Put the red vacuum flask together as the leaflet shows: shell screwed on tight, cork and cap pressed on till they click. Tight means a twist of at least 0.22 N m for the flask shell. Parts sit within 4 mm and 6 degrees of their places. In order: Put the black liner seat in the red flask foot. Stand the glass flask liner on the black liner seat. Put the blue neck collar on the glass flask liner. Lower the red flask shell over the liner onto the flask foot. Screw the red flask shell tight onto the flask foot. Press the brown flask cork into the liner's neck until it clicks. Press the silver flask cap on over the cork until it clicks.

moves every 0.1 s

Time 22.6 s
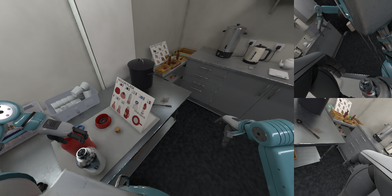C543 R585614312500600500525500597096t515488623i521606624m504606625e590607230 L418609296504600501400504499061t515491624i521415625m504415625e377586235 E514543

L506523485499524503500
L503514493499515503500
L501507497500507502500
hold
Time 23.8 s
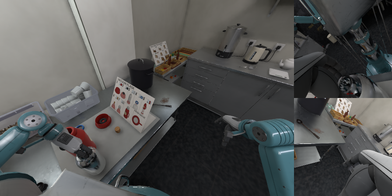C543 R585614312500600500525500597096t515488623i521606624m504606625e590607230 L420625292500600500403500524047t515485624i521423626m504423625e377585235 E514543

L500505500t500496500i500505500m500505500
L500503500t500496500i500505500m500505500
Lt500496500i500505500m500501500
Lt499500500i500501500m500499500
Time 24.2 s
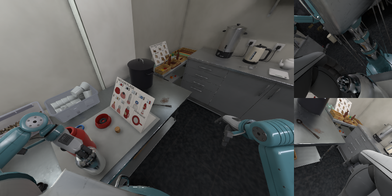C543 R585614312500600500525500597096t515488623i521606624m504606625e590607230 L420627292500600500403500524040t515482624i521427626m504426626e377586235 E514543

Lt500494499i500504499m500502499
L500500500t501487498i500509498m500506499
L500496500t501490498i500507498m500505499
L500492501500499500500t501488498i499508498
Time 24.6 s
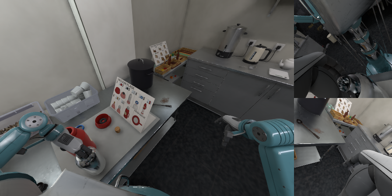C543 R585614312500600500525500597096t515488623i521606624m504606625e590607230 L420626292500600500403500524038t515480624i522428625m504427625e377586235 E514543

L502486505500497500500t501486497i499509498m500505498
L506482510500494500500t502484497i499510498
L510479520500490500500t502483496i499511498m500506498
L513479529500486500500t502482496i499512497
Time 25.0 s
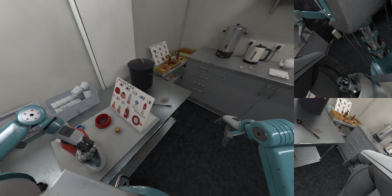C543 R585614312500600500525500597096t515488623i521606624m504606625e590607230 L422619297500600500401500516037t515480624i521428625m504427625e376585239 E514543

L513480538500484500500t501480496i500513497m500508498
L512482545500483500500t501481496i500514497
L506484548500484500500
L500486549501485500500
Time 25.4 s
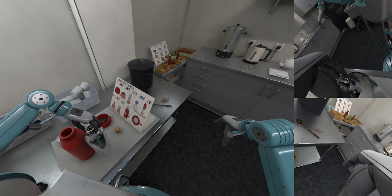C543 R585614312500600500525500597096t515488623i521606624m504606625e590607230 L426611317500600499401499489037t515480624i522429625m504428625e374582255 E514543

L492488550501488500500
L486489550501491499500
L481491549501494499500e504490533
L478493548501496500500e508492533
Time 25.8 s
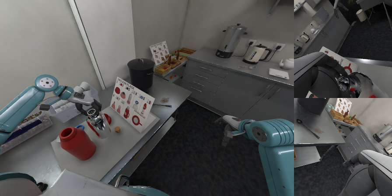C543 R585614312500600500525500597096t515488623i521606624m504606625e590607230 L420608339501600499403500477037t515480624i522429625m504428625e375577270 E514543

L477495547501497500500
L477497546501497501500
L478499544501496501500
L479501541501495500500
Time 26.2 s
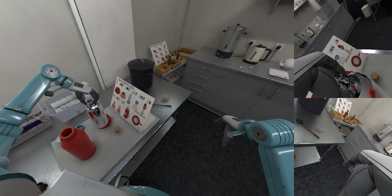C543 R585614312500600500525500597096t515488623i521606624m504606625e590607230 L410607358500600499404500471037t515480624i522429625m504428625e380574285 E514543

L483504535501494500500
L487506528501493501500
L491507519500492501500
L494508512500492501500
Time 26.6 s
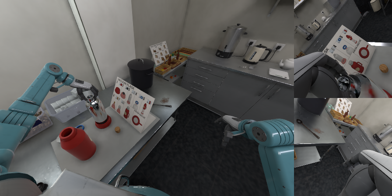C543 R585614312500600500525500597096t515488623i521606624m504606625e590607230 L404610369500600499408500461037t515480624i522429625m504428625e387573294 E514543

L497506506501494500500
L499503502501496500500
hold
L500499500
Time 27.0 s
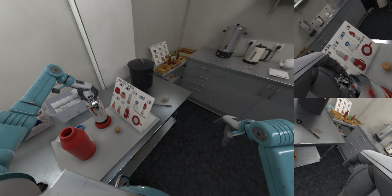C543 R585614312500600500525500597096t515488623i521606624m504606625e590607230 L404612370500600499410500456037t515480624i522429625m504428625e387573294 E514543

hold
hold
L501501501
L501503501
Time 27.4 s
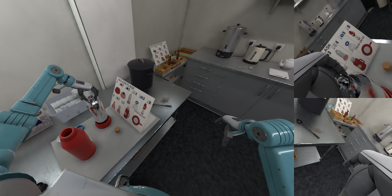C543 R585614312500600500525500597096t515488623i521606624m504606625e590607230 L404613370500600500410500456037t515480624i522429625m504428625e387574294 E514543

L501508501
L500512500
L501514499
L501513499
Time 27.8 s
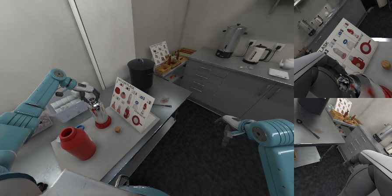C543 R585614312500600500525500597096t515488623i521606624m504606625e590607230 L404618370500600499410500457037t515480624i522429625m504428625e388575294 E514543

L501509499
L501505499
L500502500
L500500500
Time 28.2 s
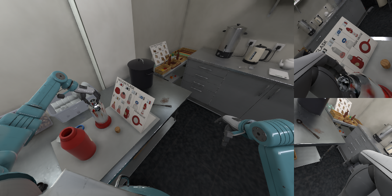C543 R585614312500600500525500597096t515488623i521606624m504606625e590607230 L404621370500600500410500456037t515480624i522429625m504428625e389576293 E514543

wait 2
Lt500485497i499510498m501505499
L500499500t500495499i500503499m500502499
L500498500t500501500i500499500m500499500
L500496500t500501500i500499500m500499500
L500487500t500502500i500498500m500498500
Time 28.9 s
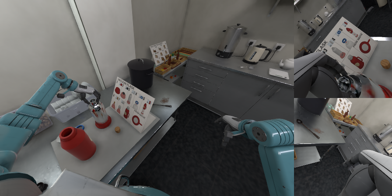C543 R585614312500600500525500597096t515488623i521606624m504606625e590607230 L405619370500600500410500457040t515482624i522427625m504426625e389576293 E514543

L497478499500499500500t500502500i500498500m500498500
L485474494500495500500t500505500i500494500m500495500
L471476489500490500500t500510500i500489500m500490500
L457487484500491500500t500513500i500485500m500486500
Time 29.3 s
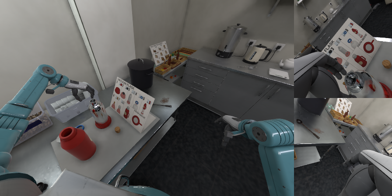C543 R585614312500600500525500597096t515488623i521606624m504606625e590607230 L398610368500600500414500450050t515486624i522421625m504421626e383573290 E514543

L448500482500494500500
L445513481500495500500
L447522480500494500500i499498500
L452527480500491500500
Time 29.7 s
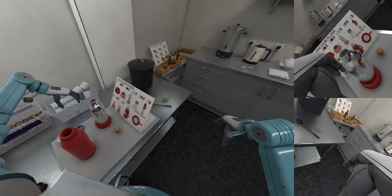C543 R585614312500600500525500597096t515488623i521606624m504606625e590607230 L373616359501600500420501441071t515497624i521410625m504410625e377570282 E514543

L458528481500490501500
L472525487500492501500
L486519493500495501500
L495511498
